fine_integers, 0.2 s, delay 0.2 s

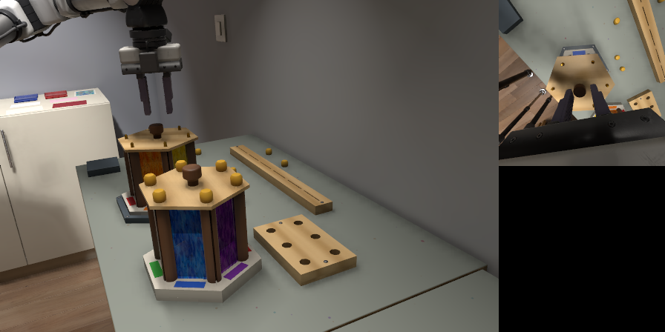R 609 62 204, 0 2 -100, 98 -22 0, 32. Base. Camera 551 -798 388, 25 90 -35, 96 -29 -5
60929,6190,20427,-24463,-19551,-213,3234,0,0,0

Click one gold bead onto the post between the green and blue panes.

66968,12748,19071,-26006,-17038,-1084,3234,-5,-7,0
